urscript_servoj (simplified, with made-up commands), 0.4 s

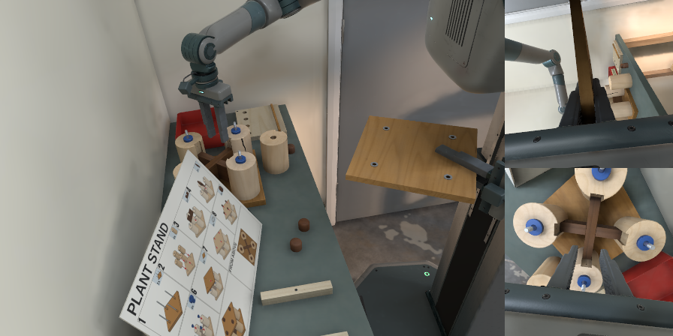R joints 61 38 -76 93 67 -87 0, 616 -233 170, 0 0 -100, 79 -61 0, 40. L joints 8 41 -125 122 -108 -61 7, 79 -5 214, 55 -84 0, 0 0 -100, 15. Torso joints 911. Base. Camera 434 669 768, 8 -77 -63, -99 -1 -12
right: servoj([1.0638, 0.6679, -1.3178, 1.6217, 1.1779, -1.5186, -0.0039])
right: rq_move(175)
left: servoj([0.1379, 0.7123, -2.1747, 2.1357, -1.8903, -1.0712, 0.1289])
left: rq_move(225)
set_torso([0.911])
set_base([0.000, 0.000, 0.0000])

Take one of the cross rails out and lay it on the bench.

right: servoj([1.0437, 0.6638, -1.3235, 1.6073, 1.1568, -1.4938, -0.0099])
left: servoj([0.1396, 0.7099, -2.1760, 2.1289, -1.9055, -1.0759, 0.1337])
left: rq_move(255)
set_base([0.000, 0.000, -0.0002])
